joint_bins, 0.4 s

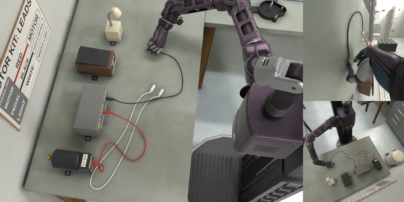R joints 76 79 -104 76 -23 54 25, 468 -391 834, 65 13 -75, -20 98 0, 13, tips 14 21 90, 14 57 91, 5 36 62, -8 34 55, -18 33 50. Torso joints 612. Base. Camera 312 412 2079, 8 -41 -91, -99 -15 -3

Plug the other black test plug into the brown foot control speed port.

122 124 128 121 133 131 121 42 128 128 128 128 128 128 128 128 128 128 128 128 128 128 128 128 128 128 128
